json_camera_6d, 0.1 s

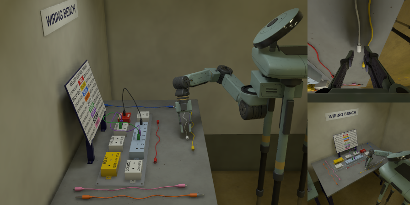R 170 139 1847, 10 99 1, 99 -10 -9, 28. Base. Camera 877, -3 -93 -37
{"arm": {"position": [0.170, 0.139, 1.847], "rotation": [0.089, -0.017, 0.996, 0.991, -0.102, -0.090], "gripper": 0.028}, "base": [0.000, 0.000, 0.000]}

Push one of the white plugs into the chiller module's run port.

{"arm": {"position": [0.172, 0.148, 1.851], "rotation": [0.088, -0.017, 0.996, 0.991, -0.102, -0.089], "gripper": 0.028}, "base": [0.000, 0.000, 0.000]}
